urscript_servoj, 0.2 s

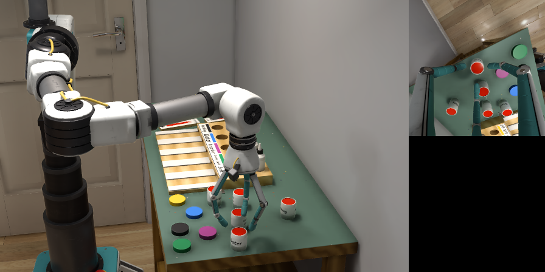R joints 82 79 -81 107 87 -89 -101, 500 -507 77, 0 0 -100, -62 79 0, 59, tips 0 -36 199, 31 18 199, -31 17 199. Torso joints 326. Base. Camera 316 -1632 842, 8 90 -43, 100 -9 -1
servoj([1.4340, 1.3866, -1.4108, 1.8605, 1.5264, -1.5570, -1.7645])
rq_move(169)
set_thumb([0.000, -0.036, 0.199])
set_index([0.031, 0.018, 0.199])
set_middle([-0.031, 0.017, 0.199])
set_torso([0.326])
set_base([0.000, 0.000, 0.0000])

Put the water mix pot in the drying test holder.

servoj([1.3993, 1.3886, -1.4260, 1.8592, 1.5069, -1.5113, -1.7663])
set_middle([-0.031, 0.018, 0.199])
set_base([0.000, 0.000, 0.0001])
